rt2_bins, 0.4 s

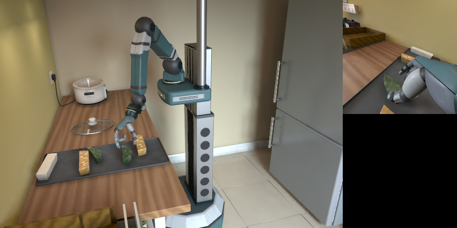R 392 389 83, -10 52 -85, 98 18 0, 40, tips 15 9 124, 15 85 125, 6 43 74. Base. Camera 437 1579 711, -20 -90 -38, -97 24 -4

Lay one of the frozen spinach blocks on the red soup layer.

0 128 128 110 128 128 128 149 128 128 128 128 128 128 128 128 128 128 128 128
